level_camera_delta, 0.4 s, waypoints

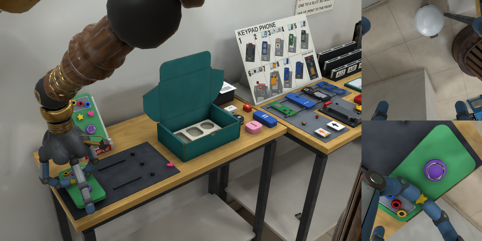R -300 671 762, 0 100 0, -82 0 -57, 14, tips 0 -17 162, 121 0 174, 0 16 162, -121 0 174. L -503 430 580, 0 100 0, 50 0 86, 195, tips 0 110 179, 110 0 179, 0 -110 179, -110 0 179. Camera 1552, 0 52 85, 100 0 0

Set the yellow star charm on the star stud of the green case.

R500499500500500500503t500498500i500500500m500502500r500500500 L500500500500500500500
